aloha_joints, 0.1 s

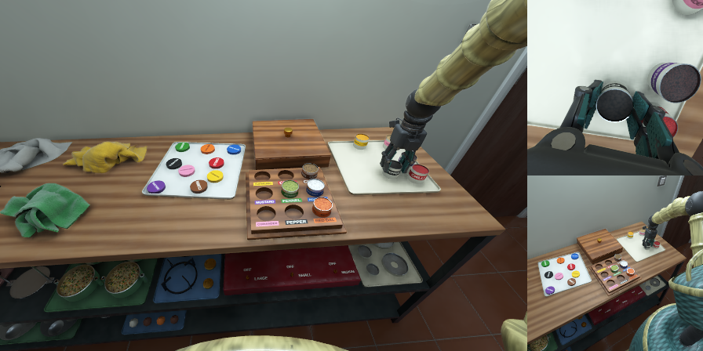R joints 137 13 -12 91 -2 -44 -14, 789 -447 868, 0 0 -100, -4 -100 0, 51. Torso joints 526. Base. Head 1 41. Camera 134 1 1383, 75 2 -66, 2 -100 0
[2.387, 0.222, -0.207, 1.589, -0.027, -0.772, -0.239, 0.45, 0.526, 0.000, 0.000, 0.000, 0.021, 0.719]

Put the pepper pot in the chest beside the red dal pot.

[2.386, 0.221, -0.206, 1.588, -0.027, -0.772, -0.238, 0.37, 0.526, 0.000, 0.000, 0.000, 0.021, 0.719]
